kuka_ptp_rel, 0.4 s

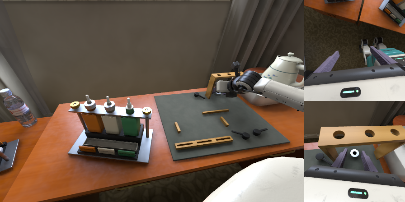R joints 126 107 -130 100 -136 51 51, 443 -698 27, 57 -48 -67, -64 -77 -1, 56. L joints 6 138 33 100 -32 109 -147, 281 301 367, 0 0 -100, 0 -100 0, 128. Torso joints 209. Base. Head -34 37. Camera 142 -49 432, 66 -44 -61, -56 -83 0

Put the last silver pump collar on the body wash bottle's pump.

R: PTP_REL {A1 0.02, A2 -0.16, A3 -0.16, A4 -0.20, A5 0.05, A6 -0.13, A7 0.12}
R: GRIP(16.3)
L: PTP_REL {A1 -0.03, A2 0.05, A3 0.02, A4 -0.06, A5 0.02, A6 0.02, A7 -0.02}
